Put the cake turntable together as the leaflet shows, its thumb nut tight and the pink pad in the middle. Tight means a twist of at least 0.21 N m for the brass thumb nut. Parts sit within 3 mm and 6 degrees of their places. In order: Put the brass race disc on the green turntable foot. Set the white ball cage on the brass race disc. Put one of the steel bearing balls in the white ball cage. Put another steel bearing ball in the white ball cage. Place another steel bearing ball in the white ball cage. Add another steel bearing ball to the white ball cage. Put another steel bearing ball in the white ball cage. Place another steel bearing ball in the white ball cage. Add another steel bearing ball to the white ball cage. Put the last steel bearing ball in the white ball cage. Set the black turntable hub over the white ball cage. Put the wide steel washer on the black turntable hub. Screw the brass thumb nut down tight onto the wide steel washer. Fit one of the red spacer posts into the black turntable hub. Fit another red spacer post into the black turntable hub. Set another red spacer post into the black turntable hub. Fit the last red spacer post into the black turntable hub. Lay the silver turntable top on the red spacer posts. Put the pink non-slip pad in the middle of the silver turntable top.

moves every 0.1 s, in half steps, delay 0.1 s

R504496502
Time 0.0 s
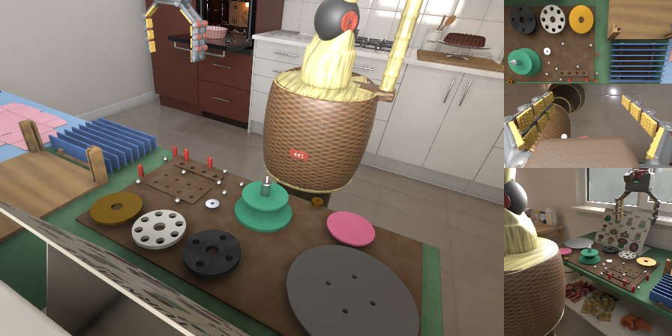C531 R452542444501600500410501543132e533413477

R501498494500498500500
R495500484500494500500
R485518460500488500500
R476542439500480500500
R470568420500476500500
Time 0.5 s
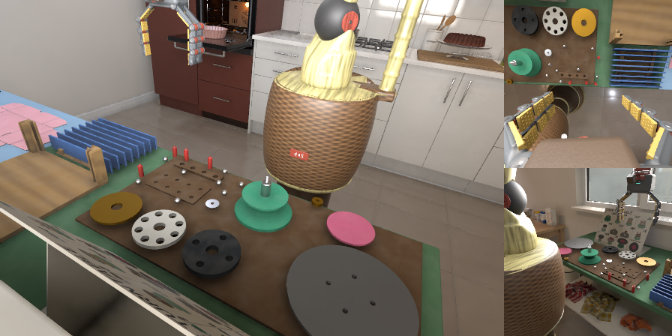C531 R450546437501600501407501536132e526416472

R465582413499472502500
R466588411499472502500
R468590412497472501500
R468592412497472501500
R467594414496472503500
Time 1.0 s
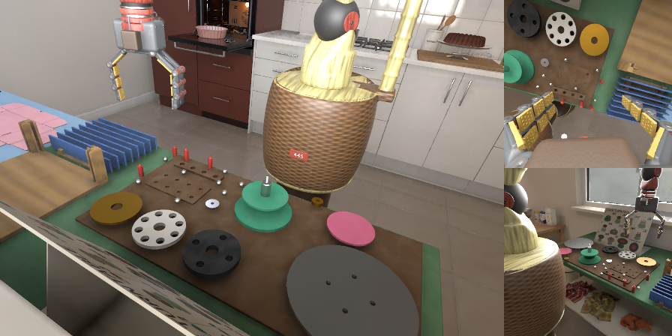C531 R440569414502600502401502512132e507430455

R467594414498472504500
R467594414498472504500
R468596417497472501500
R468596421497474501500
R472586430496478503500
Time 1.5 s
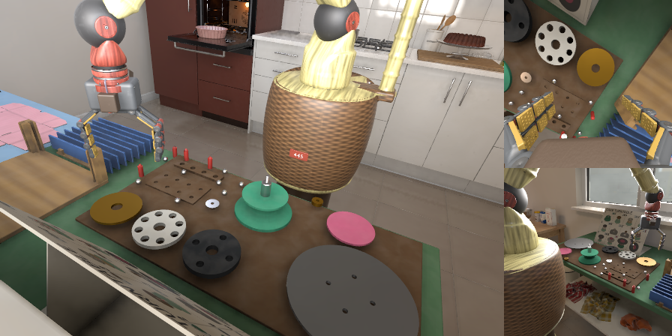C531 R431597391502600502401502486132e492453438

R479570446496482503500
R486550463496488503500
R493536476498492504500
R496522486
R499512493499498502500
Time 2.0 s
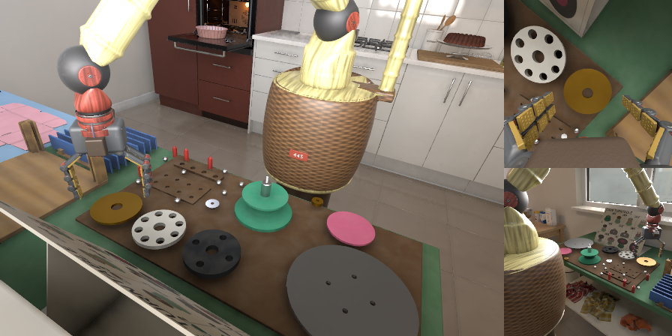C531 R428609383501600501403501477132e488466430

R499504497
R500500500
hold
hold
R504496502
hold
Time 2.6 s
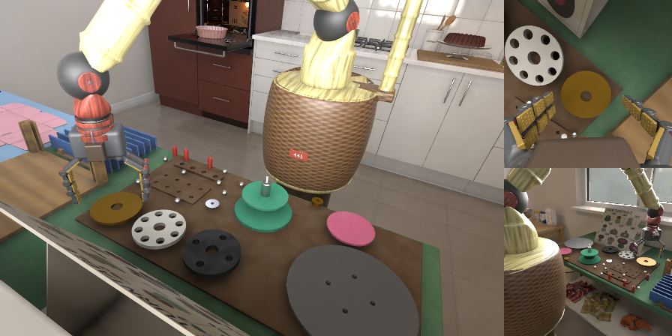C531 R428610383501600501403501477132e487467430

R504496502
R505494503
R505492503
hold
hold
hold
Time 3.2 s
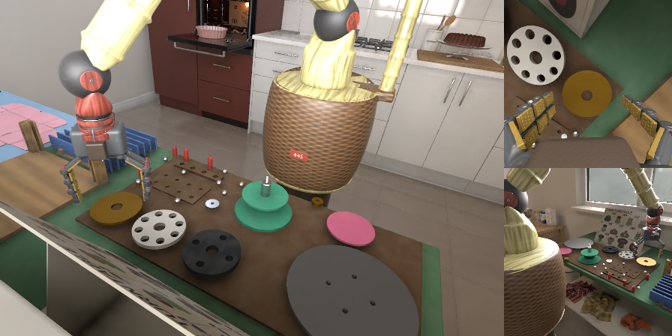C531 R428609383501600501403501477132e487466430

R504500500
R506506501497500501500
R506516501
R504520502
R502518501
R502510501
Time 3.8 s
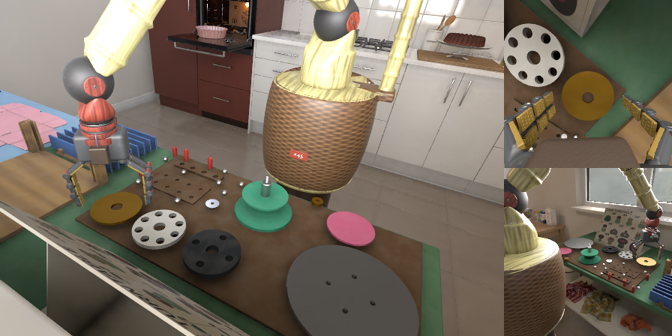C531 R428613383501600500403501477132e487469430

hold
hold
hold
hold
R503498499500500500468
hold
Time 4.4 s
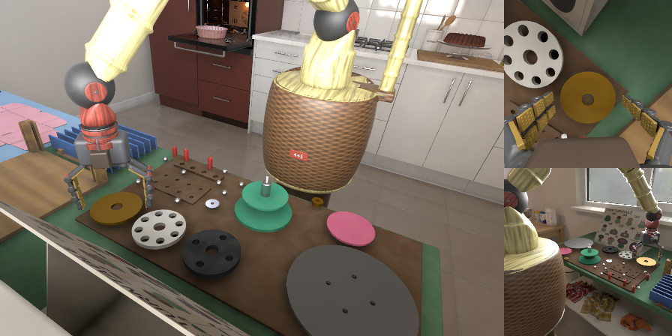C531 R429614383501600500403501477132e486469430

hold
hold
hold
hold
hold
hold
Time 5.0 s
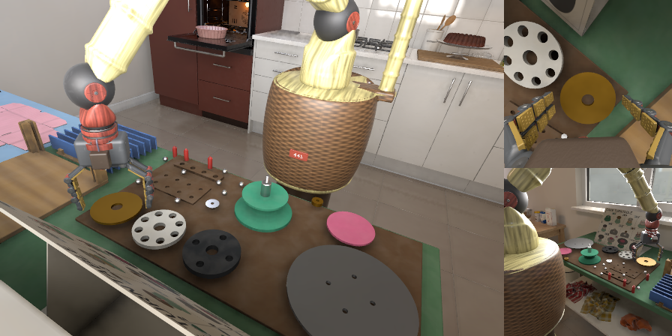C531 R429614383501600500403501477129e486469429

hold
hold
hold
hold
hold
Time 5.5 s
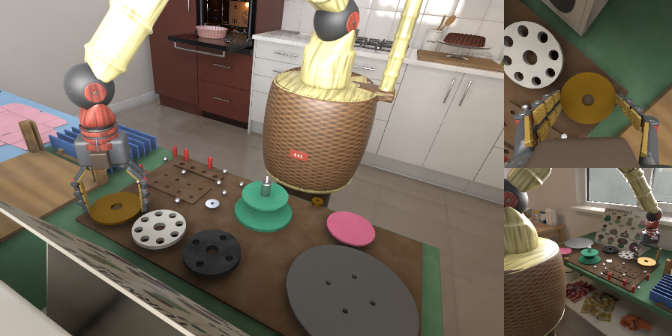C531 R429614383501600500403501477111e486469429

hold
R512484502
R525470504
R554450504
R583434506
R610430507
